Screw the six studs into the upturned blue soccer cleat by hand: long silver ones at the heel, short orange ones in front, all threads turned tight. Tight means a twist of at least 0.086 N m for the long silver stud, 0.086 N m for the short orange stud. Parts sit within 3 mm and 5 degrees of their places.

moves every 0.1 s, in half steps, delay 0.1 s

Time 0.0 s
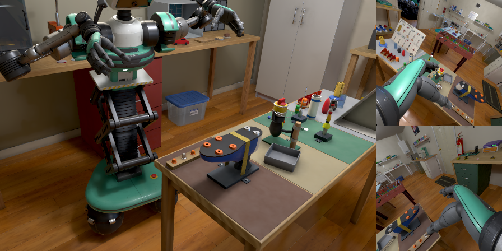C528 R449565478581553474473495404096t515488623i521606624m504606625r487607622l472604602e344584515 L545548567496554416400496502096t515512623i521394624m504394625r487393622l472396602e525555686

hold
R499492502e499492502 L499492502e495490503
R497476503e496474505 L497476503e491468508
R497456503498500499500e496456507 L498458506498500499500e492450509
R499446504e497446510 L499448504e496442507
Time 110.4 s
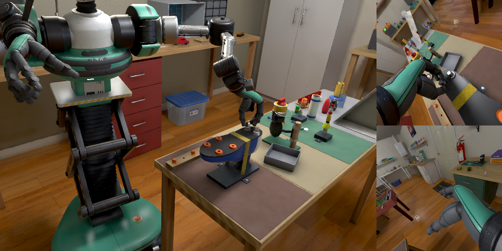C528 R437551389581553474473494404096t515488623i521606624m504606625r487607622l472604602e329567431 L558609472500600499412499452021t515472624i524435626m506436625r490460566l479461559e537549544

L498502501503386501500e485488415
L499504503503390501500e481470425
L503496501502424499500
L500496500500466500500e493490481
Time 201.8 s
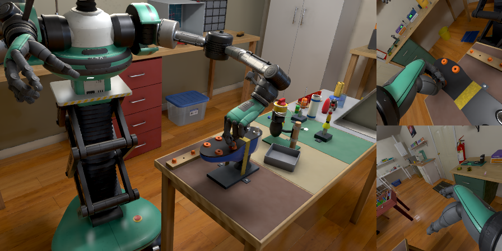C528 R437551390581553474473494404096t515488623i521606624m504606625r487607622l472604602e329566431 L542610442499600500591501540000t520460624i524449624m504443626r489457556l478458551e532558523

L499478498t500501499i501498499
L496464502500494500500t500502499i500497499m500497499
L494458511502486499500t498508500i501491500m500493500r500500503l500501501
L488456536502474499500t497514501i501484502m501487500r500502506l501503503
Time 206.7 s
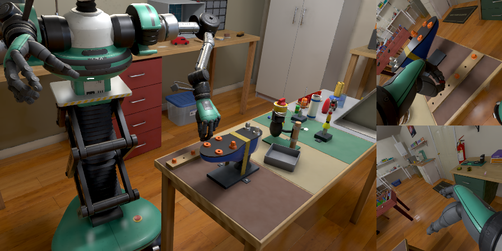C528 R437551390581553474473494404096t515488623i521606624m504606625r487607622l472604602e329567431 L522632487500600500457500590006t516464624i524443625m506442625r490459557l479460552e525552587

L512420464501434497500t500489496i499506498r500499499
L511418462501428497500t500487496m499508497r499498499l500499499
L508420461500428496500m499509496
L508426456502428495500i499506498e539498380
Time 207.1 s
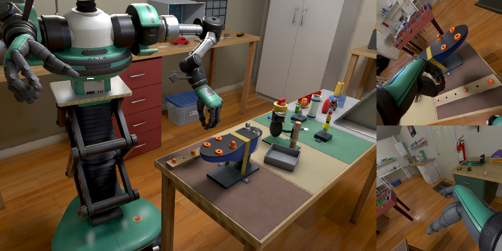C528 R437551390581553474473494404096t515488623i521606624m504606625r487607622l472604602e329567431 L525614479501600499418501558006t516463624i524443625m506442625r490457556l478459551e532554572

L511430448503428497500e531486362
L516440435503426497500
L518458425503426497500
L518478421503428497500e489482357
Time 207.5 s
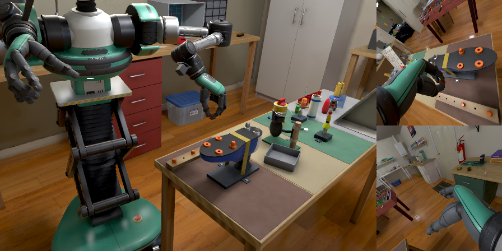C528 R437551390581553474473494404096t515488623i521606624m504606625r487607622l472604602e329567431 L527602470503600501401503516005t516463624i524444625m506442625r489457556l478458551e537552551

L518496425503430497500e477470370
L516508440503440497500e472470392
L512520455501454497500e474482420
L508518474499468498500e482486456
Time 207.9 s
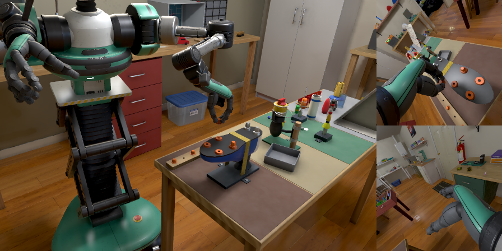C528 R437551389581553474473494404096t515488623i521606624m504606625r487607622l472604602e329567431 L531601454504600505407505463005t516463624i524444625m506442625r489457556l478458551e532547521

L503514492500482500500e489490476
L500508500500492500500e495494489
L499508503t499492497i499503499m500506497e498494496
Le498486501
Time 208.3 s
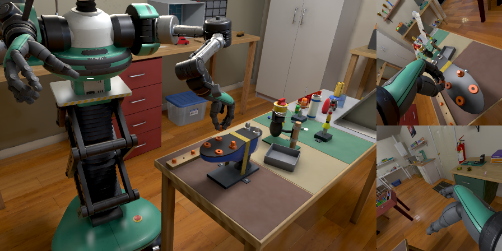C528 R437551390581553474473494404096t515488623i521606624m504606625r487607622l472604602e329567431 L532603452503600506412506452005t516463624i524444625m506442625r489457556l478458551e530546517

L500500500
Lt499491497
hold
hold
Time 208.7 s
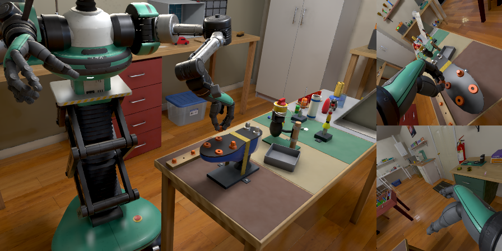C528 R437551390581553474473494404096t515488623i521606624m504606625r487607622l472604602e329566431 L532604452503600506412506452006t516464624i524444625m506443625r489457556l478458551e530544517

L500500500
L500504500e498494496
L498508501e497492495
L498510501e497492495
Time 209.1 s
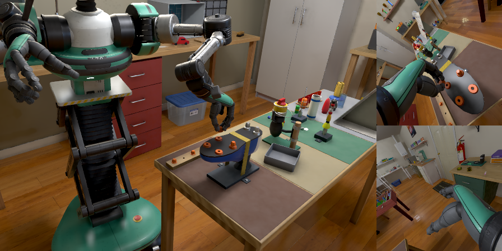C528 R437551390581553474473494404096t515488623i521606624m504606625r487607622l472604602e329566431 L532605452504600506412506452006t516464624i524444625m506442625r489457556l478458551e530544517

L500510500e497488499
L501512502e497488499
L500510500e496488495
L498514501e497498495
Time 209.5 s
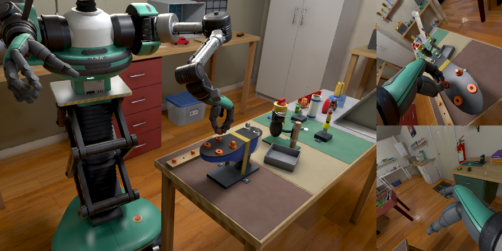C528 R437551390581553474473494404096t515488623i521606624m504606625r487607622l472604602e329566431 L532607452504600506412506452006t516464624i524444625m506442625r489457556l478458551e529541517

L500510500e497498495
L500512500e498500496
L500506500e498500496
L501506502e499500498
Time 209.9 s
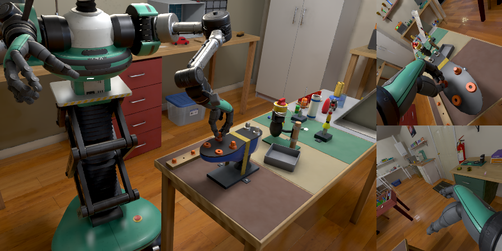C528 R437551389581553474473494404096t515488623i521606624m504606625r487607622l472604602e329566431 L531609452504600506412506452006t515464624i524444625m506442625r489457556l478458551e529541516

L501506502
L500498500t500489497m500507497
Lt501488496
Li499503499
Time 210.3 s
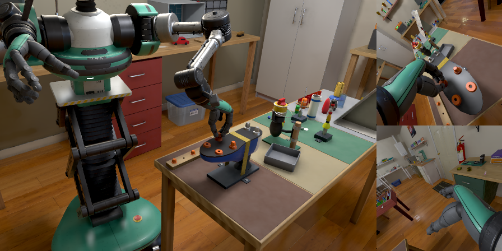C528 R437551389581553474473494404096t515488623i521606624m504606625r487607622l472604602e329567431 L531610452504600506412506452006t515464624i524444625m506442625r489457556l478458551e529541516

Lm499508496
hold
hold
L503502501t500491497i499502499m500507497
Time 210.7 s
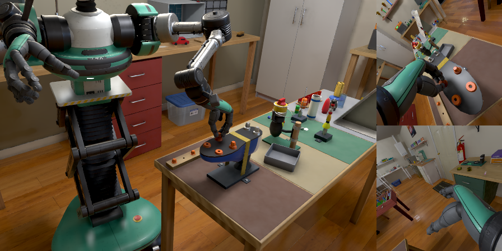C528 R437551389581553474473494404096t515488623i521606624m504606625r487607622l472604602e329566431 L531610452503600506412506452006t515464624i523444625m506443625r489457556l478458551e529541516

hold
L500502500t500490497i500503499
L500502500t501488496i500503499m500507497
Lt501486495i499504499m500508496
hold
L502502499500502500500m500509496
L501502502498516501500
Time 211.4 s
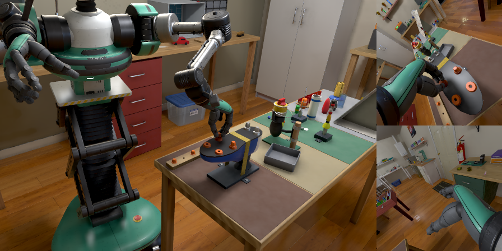C528 R436551390581553474473494404096t515488623i521606624m504606625r487607622l472604602e329566431 L531610452504600506412506452005t515464624i523444625m506443625r489457556l478458551e529541516

L501502502495532504500
L501502502496554506500
L501502502496574506500
L501502502496594506500e525496588
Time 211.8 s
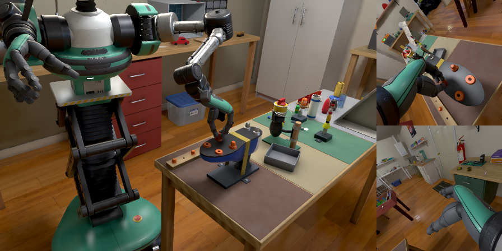C528 R436551390581553474473494404096t515488623i521606624m504606625r487607622l472604602e329566431 L531610452502600502401502486006t516464624i523444625m506443625r489457556l478458551e532540525

L501502502496604506500
L501502502498610505500
L498502501499610503500e511518605
L498502501498610501500t500485495i499506498m500507497
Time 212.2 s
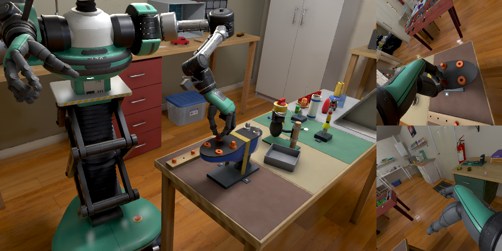C528 R437551390581553474473494404096t515488623i521606624m504606625r487607622l472604602e329566431 L531610452500600501419499558006t517464624i523444625m506443625r489457556l478458551e536542546

L498502501498608501500
L499502503498600501500
L499502503499590503500
L499502503499584503500e500502513
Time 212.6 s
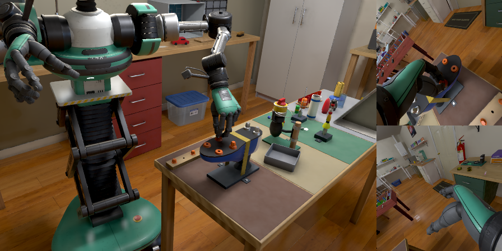C528 R437551390581553474473494404096t515488623i521606624m504606625r487607622l472604602e329566431 L531610453500600501477499597005t517464624i524444625m506442625r489457556l478458551e536546559

L499502503498582501500
L500502500498582501500
L500502500501588502500e505522467
L500502500501596502500
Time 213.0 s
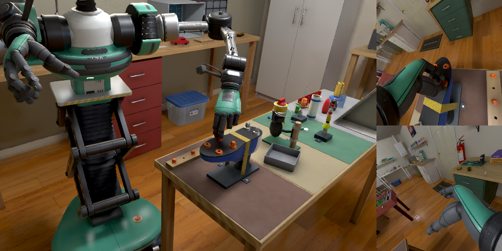C528 R437551390581553474473494404096t515488623i521606624m504606625r487607622l472604602e329566431 L532610453500600500528500596005t517463624i524444625m506442625r489457556l478458551e536546558

L500502500499604503500
L498502501498608501500
L498500501500610500500
L500500500500610500500e486502394
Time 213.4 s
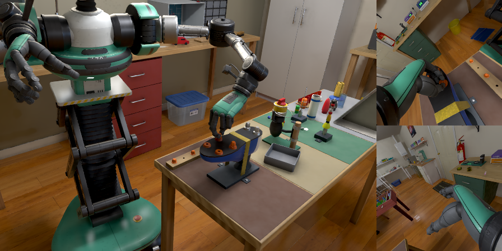C528 R437551390581553474473494404096t515488623i521606624m504606625r487607622l472604602e329566431 L532610453500600499590500543005t516463624i524444625m506442625r489457556l478458551e536551540

L500498500500610500500
L500496500502610499500e468494394
L497496499502582499500
L498496501502540499500
